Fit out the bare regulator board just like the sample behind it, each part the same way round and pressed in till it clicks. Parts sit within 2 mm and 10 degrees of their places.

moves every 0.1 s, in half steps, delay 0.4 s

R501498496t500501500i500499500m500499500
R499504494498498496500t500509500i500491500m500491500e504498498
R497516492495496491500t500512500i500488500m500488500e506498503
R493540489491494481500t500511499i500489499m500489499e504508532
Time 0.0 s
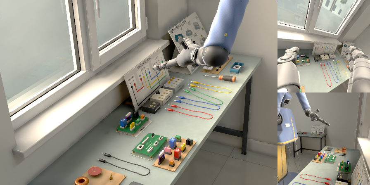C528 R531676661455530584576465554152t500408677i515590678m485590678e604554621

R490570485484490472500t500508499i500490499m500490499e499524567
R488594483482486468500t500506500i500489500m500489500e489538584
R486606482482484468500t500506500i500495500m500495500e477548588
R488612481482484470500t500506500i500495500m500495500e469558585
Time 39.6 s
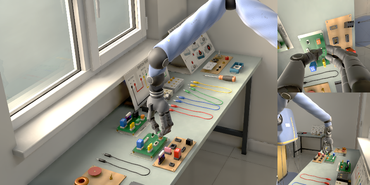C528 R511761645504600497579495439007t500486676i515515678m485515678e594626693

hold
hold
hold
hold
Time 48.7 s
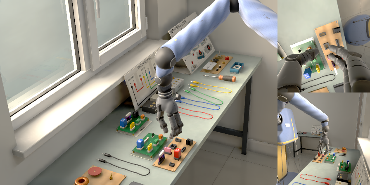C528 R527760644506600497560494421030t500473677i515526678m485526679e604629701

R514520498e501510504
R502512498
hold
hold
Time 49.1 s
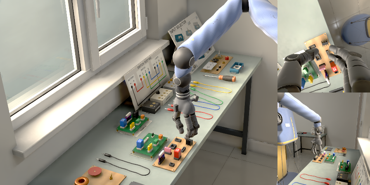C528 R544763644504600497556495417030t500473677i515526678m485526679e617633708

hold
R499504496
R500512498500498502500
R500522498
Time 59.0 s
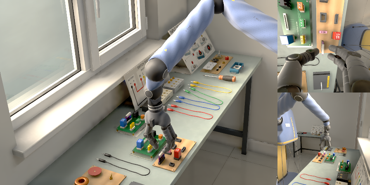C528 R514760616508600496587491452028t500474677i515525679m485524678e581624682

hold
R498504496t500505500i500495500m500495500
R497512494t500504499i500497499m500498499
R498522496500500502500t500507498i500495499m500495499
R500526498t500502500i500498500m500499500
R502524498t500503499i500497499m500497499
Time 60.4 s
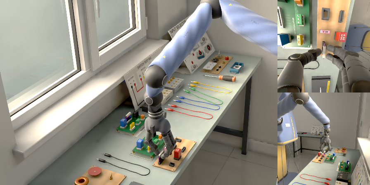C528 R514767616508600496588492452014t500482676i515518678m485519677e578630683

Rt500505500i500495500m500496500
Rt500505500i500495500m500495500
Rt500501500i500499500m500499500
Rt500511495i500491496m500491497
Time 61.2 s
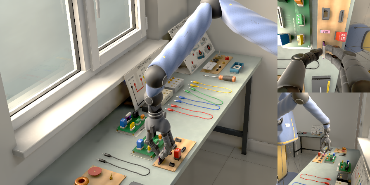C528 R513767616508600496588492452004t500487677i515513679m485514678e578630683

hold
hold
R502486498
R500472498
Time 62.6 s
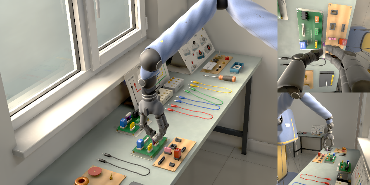C528 R505753632508600496587491452001t500488676i515512678m485513678e586621685

R490542517
R496530502e493536511
R502512498
R502502498
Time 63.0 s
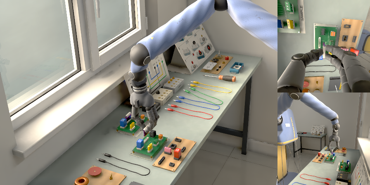C528 R498756649508600496587491452001t500488676i515512678m485513678e585625686

hold
R501498496500500502500
hold
hold
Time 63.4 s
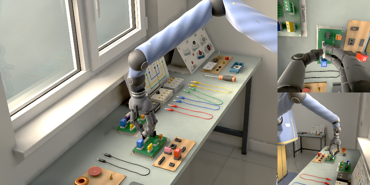C528 R497762651508600496587492452001t500488676i515512678m485513677e584629687

R500498498
R500500498
R502502498
R502506498
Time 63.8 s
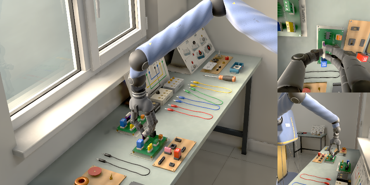C528 R497762651507600497587493452001t500488676i515512678m485513677e584629688

R502508498
R502508498
R500506498
R500508498
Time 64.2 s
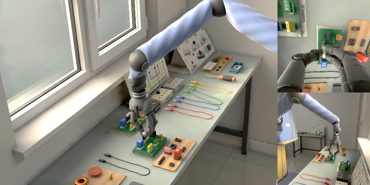C528 R497763651507600496587492452001t500488676i515512678m485513677e584630688

R502508498
R502508498
R502508498
hold
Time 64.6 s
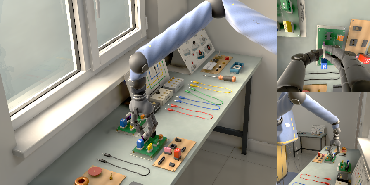C528 R497765651507600496587492452001t500489676i515512678m485513677e584631688

hold
R502504498t500514493i500488495m500488495
R502500498t500499500i500499500m500499500
Rt500499500i500501500m500501500
R500498498t500498500i500502500m500502500
R500492498t500497500i500503500m500503500
R502484498t500491500i500508500m500508500
R502474498t500483501i500517500m500517500
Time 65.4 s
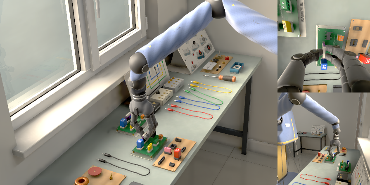C528 R497765651507600496587492452005t500487676i515514678m485514678e583632688

R502464498t500477501i500522500m500523500
R503456496500502502500t500478500i500521500m500520500
R505452493501502506500t500486500i500513500
R513452492506500513500e536472515
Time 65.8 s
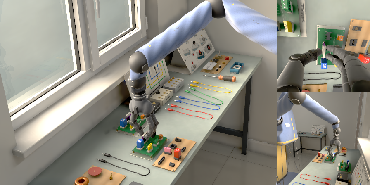C528 R497763651507600497587493452023t500477676i515522678m485523678e584630688

R519454490511500523500e553466523
R528458482515500534500
R532460482515500540500
R538466479516500544500
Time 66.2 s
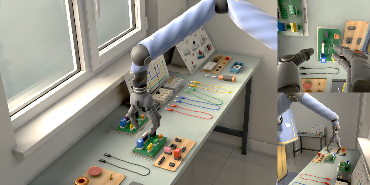C528 R498754650502600498587498451063t500456677i515542678m485542678e590625690

R539472477518500544500
R541476475518500544500e552496526
R541480473518500542500
R541484475515500540500
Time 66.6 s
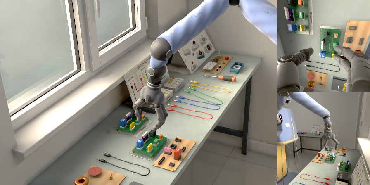C528 R503746647474596509584527452064t500456677i515543678m485543678e605620697

R536490479515500538500
R526494485512500531500
R517496488509500519500e504530516
R507496493505500509500e506528515
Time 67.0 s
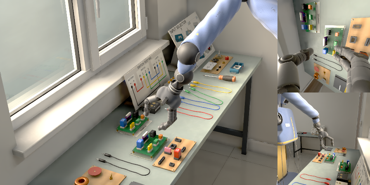C528 R511742643447582521570557457064t500456677i515543678m485543678e613619701

Re507518511
hold
hold
hold
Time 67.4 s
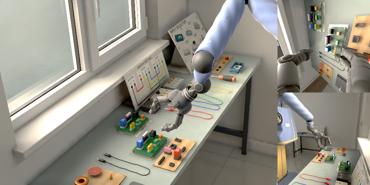C528 R514741641434571526560570461064t500456677i515543678m485543678e613623703

hold
hold
hold
hold
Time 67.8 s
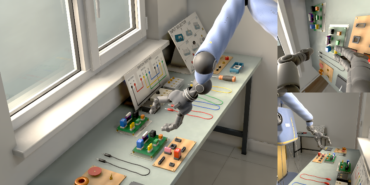C528 R514741641434571526560570462064t500456677i515543678m485543678e613623703

hold
hold
hold
hold
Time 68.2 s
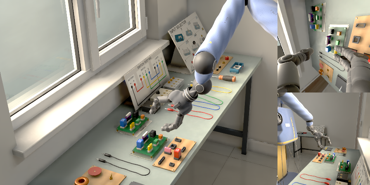C528 R514741641434571526560570462064t500456677i515543678m485543678e613623703

done
